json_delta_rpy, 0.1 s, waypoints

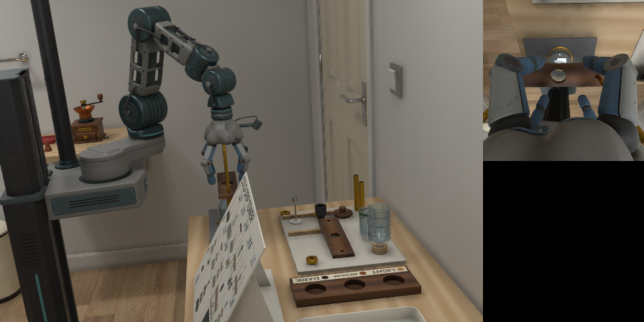R 400 -142 183, -2 0 -100, -80 -60 1, 96, tips 0 -58 157, 58 0 157, 0 58 157, -58 0 157. Base. Camera 177 -1686 692, 16 94 -29, 98 -20 -8

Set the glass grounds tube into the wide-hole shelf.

{"arm": {"position": {"x": 62.0, "y": 3.4, "z": 86.0}, "rotation": {"roll": -2.5, "pitch": -13.6, "yaw": 4.9}, "grip": 0.40, "thumb": {"thumb_x": 0.0, "thumb_y": 15.7, "thumb_z": -0.4}, "index": {"index_x": -16.4, "index_y": 0.0, "index_z": -0.4}, "middle": {"middle_x": 0.0, "middle_y": -16.9, "middle_z": -0.4}, "ring": {"ring_x": 16.9, "ring_y": 0.0, "ring_z": -0.4}}, "base": {"forward": 0.4, "left": 0.0, "turn_left": 0.1}}
